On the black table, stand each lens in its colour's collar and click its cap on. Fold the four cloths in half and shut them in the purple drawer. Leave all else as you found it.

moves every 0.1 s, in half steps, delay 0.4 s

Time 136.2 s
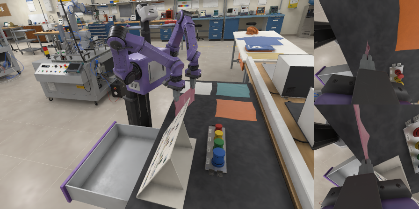C530 R519638489500600500577500437002e452539473 L551638528500600500577500436002e547533598

B500500412
B500500411
B500500411
B500500411
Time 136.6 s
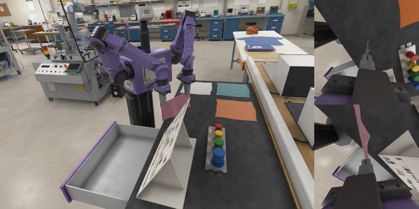C530 R498638480500600500560500420002e429539480 L538638510500600500560500420002e551533579

B500500412
B500500414
B500500417
B500500420
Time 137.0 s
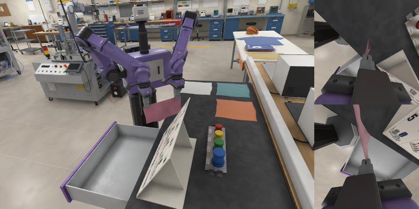C530 R473638475500600500538500407002e407539493 L520638494500600500537500407002e549533559

B500500423
B500500427
B500500432
B500500437
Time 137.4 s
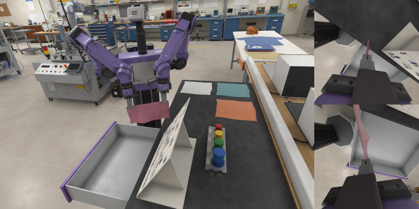C530 R450638477500600500514500401002e389539511 L500638484500600500514500401002e544533539

B500500443
L502500500 B500500449
B500500456
B500500462
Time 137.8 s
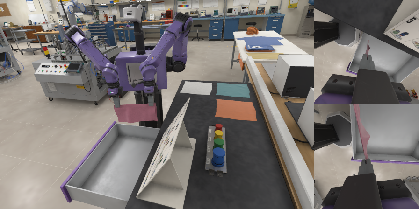C530 R430638483500600500494500400002e378539529 L481638480500600500493500400002e535533524

R502500500 L502500500 B500500469
B500500476
L504500501 B500500483
R502498498 B500500490
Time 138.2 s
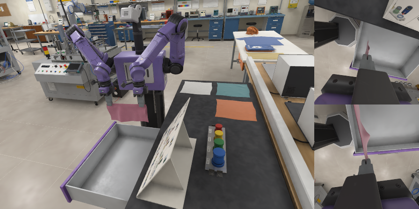C530 R418638490500600500480500402002e373539543 L468638479500600500479500402002e527533515

B503500497
L502500500 B512500500
B526500501
B541500500
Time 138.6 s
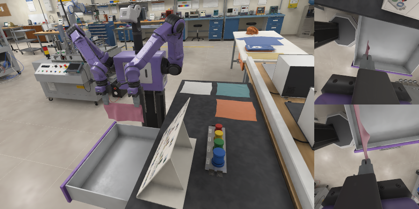C530 R413638493500600500473500404002e371539550 L462638479500600500473500404002e522533511

B553500500
B560500500
B563500500
R500500502 B561500500
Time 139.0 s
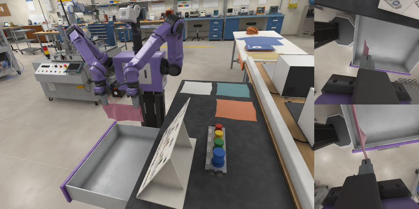C530 R412637488500600499473499404002e370539546 L460637474500600499473499404002e521533506

B556500500
B546500500
B534500500
B519500500
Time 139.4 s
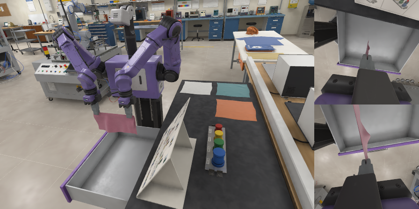C530 R405638462500600500473500404002e364539524 L454638449500600500473500404002e515533483

hold
hold
hold
hold
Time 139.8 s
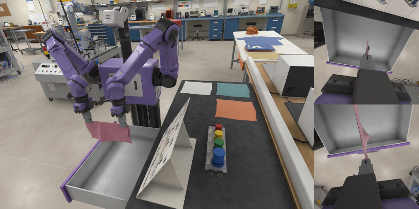C530 R400638445500600500473500404002e358539505 L449638431500600500473500404002e510533464

hold
hold
hold
hold
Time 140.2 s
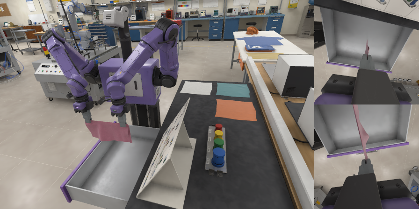C530 R400638446500600500473499404002e358539503 L449637432500600500473500404002e509533463

hold
hold
hold
hold
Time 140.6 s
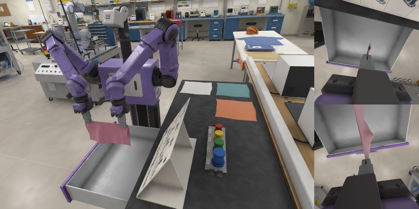C530 R400638445500600500473500404002e358539503 L449638432500600500473500404002e509533463

hold
hold
hold
L500500500
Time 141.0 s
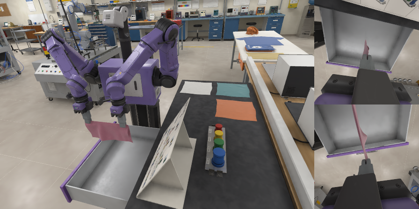C530 R400638445500600500473500404002e358539503 L449638432500600500473500404002e509533463

hold
hold
hold
hold
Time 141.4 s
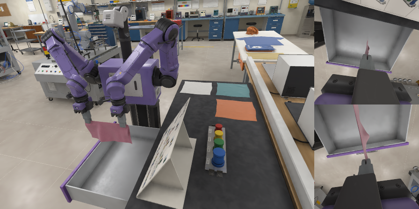C530 R400638445500600500473500404002e358539503 L449638432500600500473500404002e509533463

hold
hold
hold
hold
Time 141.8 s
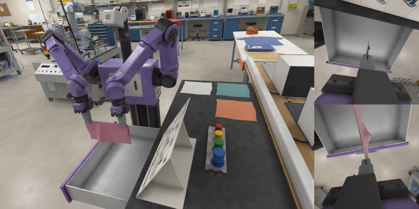C530 R400638445500600500473500404002e358539503 L449638432500600500473500404002e509533463

hold
hold
hold
hold
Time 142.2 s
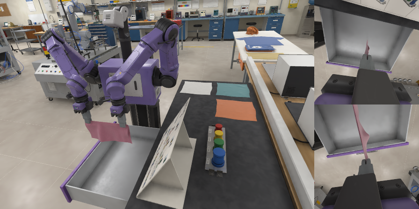C530 R400638445500600500473500404002e358539503 L449638432500600500473500404002e509533463

hold
hold
hold
hold
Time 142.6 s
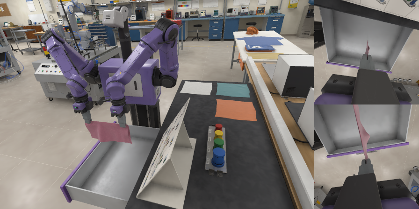C530 R400638445500600500473500404002e358539503 L449638432500600500473500404002e509533463

hold
R499510476 L499510476
R497522452 L497522450
R494532430 L496532428
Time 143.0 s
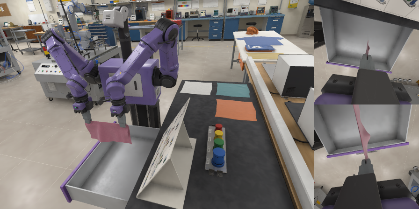C530 R400638445500600500473500404002e358539503 L449638432500600500473500404002e509533463

R493538420 L495538418
R492538416 L494538416e478536443
R493538418 L495538418e480540440
R495536420498502500500 L495536418
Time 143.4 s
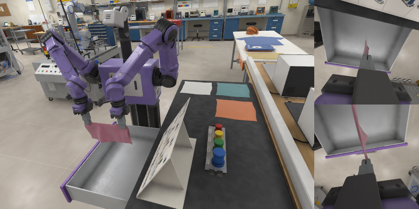C530 R400639442500600500473500404002e359540501 L449639428500600500473500404002e508534461

R495538418 L494538416
R494538416 L494538414500502500500
R492538416 L494538416
R493538418 L494538416
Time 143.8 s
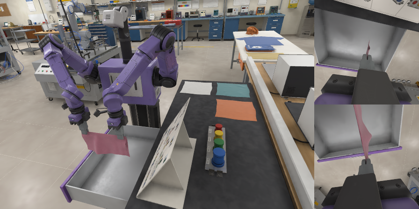C530 R399645429500600500473500404002e361544490 L447645416500600500473500404002e505539453

R493536418 L495536418e483552450
R495536418500502500500 L495536418e485556452
R495536418 L496538416e485558454
R495538418 L496538416e484562456
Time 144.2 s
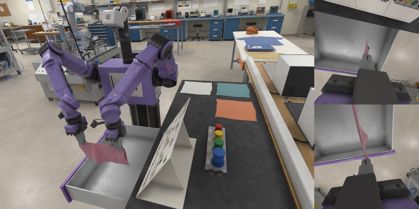C530 R398651417500600500472500404002e364550480 L446651403500600501472501404002e501546444

R493538420 L495538418e480564458
R493540432 L493538432
R491540447 L493540447
R490540459 L492540461
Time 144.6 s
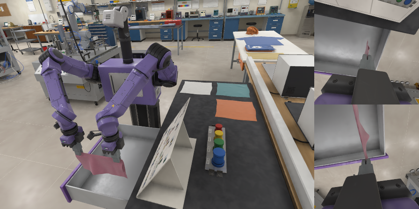C530 R397656404500600501472501404002e367557471 L445656390500600501472501404002e499554437

R489540467 L491540467
R490540469 L492540469
R490540469 L492540469
R489540467 L492540469
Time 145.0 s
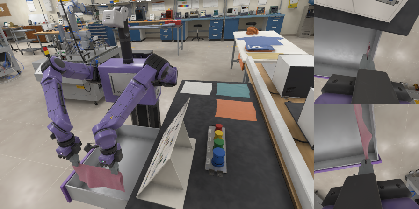C530 R396663394500600501472501404002e370567463 L444662380500600501472501404002e496563431

R490540469 L492540469
R493542479 L493542477
R496542488 L496542486
R497542496 L499542496
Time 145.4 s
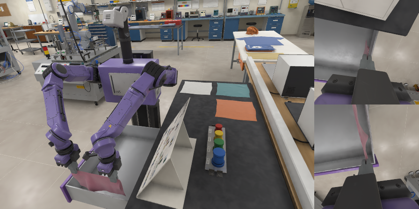C530 R395669389500600501472501404002e371573460 L443669375500600501472501404002e493570428

R498542498 L500542500
R498544500 L500542500
R500544500 L500544500
R500544500e499532494 L502542500e499530492
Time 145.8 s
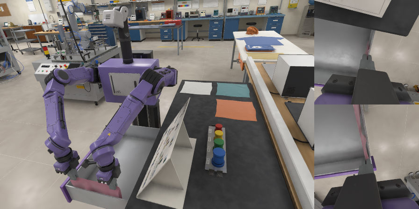C530 R393675386500600501472501404002e373580457 L442675372500600501472501404002e490577426

R500542502 L502542502
R504536512 L504536512
R507530523 L507532521
R509526533 L510526531
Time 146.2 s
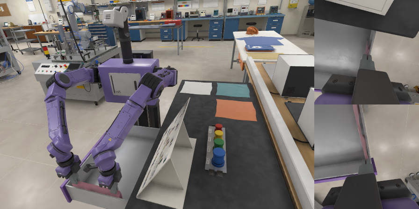C530 R393682386500600501472501404002e374584455 L442682371500600501472501404002e489582425

R509524537 L511524537
R509526539 L511524539
R510528541 L512530541
R512532543 L514532542
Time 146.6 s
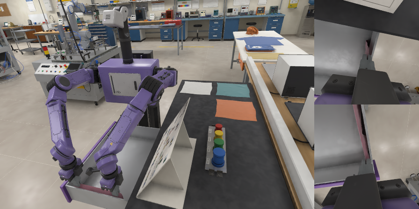C530 R394687387500600500472500404002e373587455 L442687373500600501472501404002e489585424

R512534543 L514534542
R512534543 L514534542
R512534543 L514534542
R512534543 L512536543
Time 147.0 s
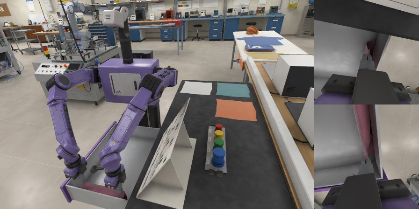C530 R396691393500600500471500404002e373585455 L444691379500600500472500404002e489583425

R512534543 L512534541e498500500
R512532541 L511534539
R511532537 L511532539
R509530535 L511532537
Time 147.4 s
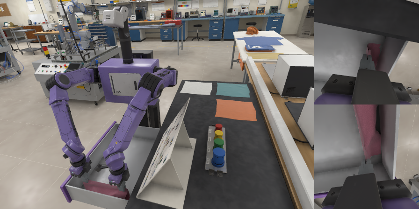C530 R398697400500600500472500404002e373584456 L446697385500600500472500404002e489581425

R509530535 L511530537
R509530535 L511530535
R509530537 L511530535
R509530537 L511530535
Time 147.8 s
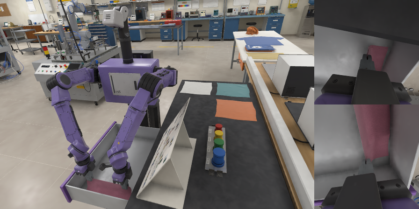C530 R399702406500600500472500404002e374584455 L448702391500600500472500404002e488581425

R509530537 L511530535
R509530535 L511528535
R509528533 L511528533
R507520523 L508520525
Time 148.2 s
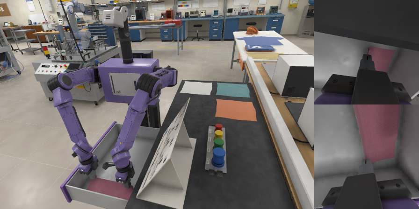C530 R401707411500600500472500404002e376584455 L449706397500600500472500404002e486582426

R504512516
hold
hold
hold
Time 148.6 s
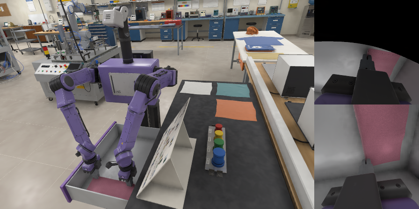C530 R402711416500600500472500404002e378585454 L451711402500600500472500404002e484583427

hold
R500500500500500500524 L502500500500500500524
hold
hold
hold
